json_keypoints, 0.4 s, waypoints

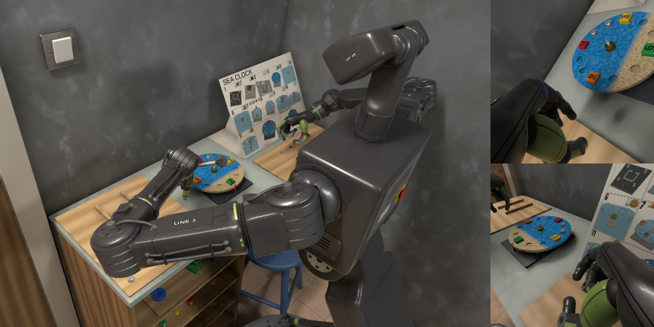R 375 -345 96, -20 61 -76, 91 40 9, 13, tips 17 27 107, 17 67 108, 6 43 74, -10 40 66, -21 39 60. L 464 75 81, 1 -2 -100, -81 59 -1, 15, tips 15 -25 124, 15 -68 125, 6 -43 74, -10 -40 66, -21 -39 60. Base. Camera -164 679 864, 45 -65 -61, -77 -63 9
{"right": {"points": [398.5, -418.5, 187.6, 359.9, -351.4, 94.4, 389.9, -338.2, 97.2], "thumb": [16.9, 27.1, 106.5], "index": [17.3, 66.8, 108.0], "middle": [6.5, 43.4, 74.4], "ring": [-9.9, 40.1, 66.1], "little": [-21.5, 38.7, 59.9]}, "left": {"points": [463.4, 76.8, 201.1, 449.7, 85.3, 80.9, 478.3, 64.6, 81.3], "thumb": [15.3, -25.4, 124.3], "index": [14.9, -68.0, 125.1], "middle": [6.4, -43.4, 74.2], "ring": [-9.7, -40.4, 65.6], "little": [-21.4, -38.8, 59.6]}, "base": [0.0, 0.0, 0.000]}

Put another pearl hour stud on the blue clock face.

{"right": {"points": [398.4, -418.4, 187.7, 359.4, -351.6, 94.4, 390.1, -338.1, 97.3], "thumb": [17.0, 26.9, 106.6], "index": [18.1, 66.5, 107.9], "middle": [5.7, 43.8, 74.0], "ring": [-10.0, 40.1, 65.9], "little": [-21.2, 38.6, 60.0]}, "left": {"points": [429.4, 192.4, 177.3, 413.8, 200.5, 57.3, 443.3, 181.1, 57.3], "thumb": [15.1, -25.0, 124.2], "index": [15.2, -67.7, 125.2], "middle": [6.3, -43.5, 74.5], "ring": [-9.8, -40.5, 65.4], "little": [-21.1, -38.9, 59.7]}, "base": [-0.1, 0.0, 0.000]}
